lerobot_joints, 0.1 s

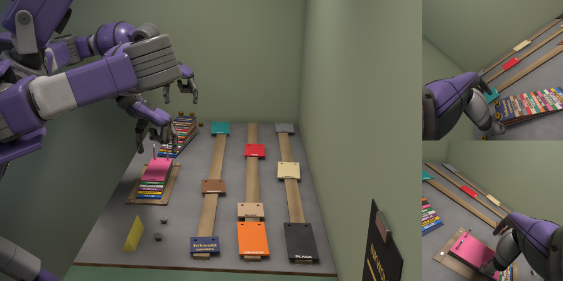R joints 141 15 -102 132 -109 98 -48, 399 4 84, 1 0 -100, 96 -28 1, 47, tips 15 4 125, 15 90 125, 6 43 68, -10 41 60. L joints 111 79 -67 115 80 -67 22, 507 308 122, 0 -1 -100, -96 27 0, 49, tips 15 -3 125, 15 -90 126, 6 -43 74, -10 -40 66. Torso joints 349. Base. Camera 286 -1202 558, 19 92 -35, 98 -21 0
{"right_j1.pos": 141.3, "right_j2.pos": 15.1, "right_j3.pos": -102.2, "right_j4.pos": 131.5, "right_j5.pos": -108.7, "right_j6.pos": 97.7, "right_j7.pos": -48.1, "right_grip.pos": 49, "right_thumb_x.pos": 15.1, "right_thumb_y.pos": 4.2, "right_thumb_z.pos": 124.7, "right_index_x.pos": 15.1, "right_index_y.pos": 89.7, "right_index_z.pos": 125.3, "right_middle_x.pos": 6.4, "right_middle_y.pos": 43.0, "right_middle_z.pos": 68.0, "right_ring_x.pos": -10.3, "right_ring_y.pos": 41.1, "right_ring_z.pos": 60.3, "left_j1.pos": 110.9, "left_j2.pos": 79.1, "left_j3.pos": -67.2, "left_j4.pos": 115.3, "left_j5.pos": 80.3, "left_j6.pos": -66.7, "left_j7.pos": 21.7, "left_grip.pos": 51, "left_thumb_x.pos": 14.6, "left_thumb_y.pos": -3.2, "left_thumb_z.pos": 124.5, "left_index_x.pos": 14.7, "left_index_y.pos": -90.1, "left_index_z.pos": 125.5, "left_middle_x.pos": 6.0, "left_middle_y.pos": -43.5, "left_middle_z.pos": 74.3, "left_ring_x.pos": -10.1, "left_ring_y.pos": -40.1, "left_ring_z.pos": 65.8, "t1.pos": 349.2, "forward.pos": 0.0, "left.pos": 0.0, "turn_left.pos": 0.0}

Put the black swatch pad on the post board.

{"right_j1.pos": 143.6, "right_j2.pos": 23.6, "right_j3.pos": -101.5, "right_j4.pos": 132.3, "right_j5.pos": -108.2, "right_j6.pos": 95.9, "right_j7.pos": -56.1, "right_grip.pos": 51, "right_thumb_x.pos": 15.2, "right_thumb_y.pos": 2.9, "right_thumb_z.pos": 124.7, "right_index_x.pos": 15.1, "right_index_y.pos": 90.5, "right_index_z.pos": 125.2, "right_middle_x.pos": 6.4, "right_middle_y.pos": 43.5, "right_middle_z.pos": 72.6, "right_ring_x.pos": -10.3, "right_ring_y.pos": 40.5, "right_ring_z.pos": 64.8, "left_j1.pos": 110.9, "left_j2.pos": 79.1, "left_j3.pos": -67.2, "left_j4.pos": 115.3, "left_j5.pos": 80.2, "left_j6.pos": -66.7, "left_j7.pos": 21.8, "left_grip.pos": 51, "left_thumb_x.pos": 14.7, "left_thumb_y.pos": -3.3, "left_thumb_z.pos": 124.6, "left_index_x.pos": 14.7, "left_index_y.pos": -90.5, "left_index_z.pos": 125.5, "left_middle_x.pos": 6.0, "left_middle_y.pos": -43.5, "left_middle_z.pos": 73.7, "left_ring_x.pos": -10.2, "left_ring_y.pos": -40.1, "left_ring_z.pos": 65.0, "t1.pos": 349.2, "forward.pos": -0.1, "left.pos": 0.0, "turn_left.pos": 0.0}
